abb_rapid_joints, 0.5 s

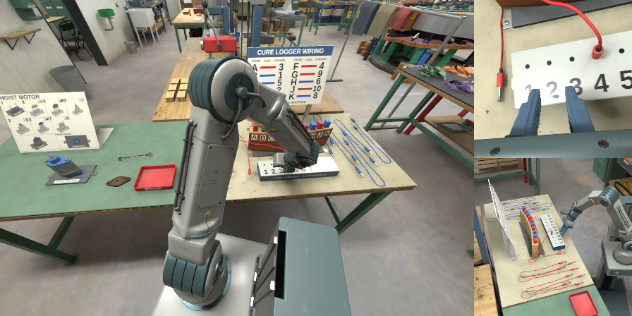R joints 92 28 -40 121 71 49 -105, -128 -445 109, 25 -46 -85, -95 -26 -14, 27. Torso joints 528. Base. Head -77 47. Camera -59 72 680, 15 -66 -73, -97 -22 0
MoveAbsJ [92.0,27.6,-40.2,120.7,70.9,49.2,-105.0], vmax, fine, tool0;
g_MoveTo 27.0;
Set_torso [528.5];
Set_base [0.0,0.0,0.0];
Set_head [-77.0,47.0];

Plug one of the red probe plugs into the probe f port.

MoveAbsJ [71.8,27.1,-49.0,117.4,43.0,50.0,-73.1], vmax, fine, tool0;
g_MoveTo 30.0;
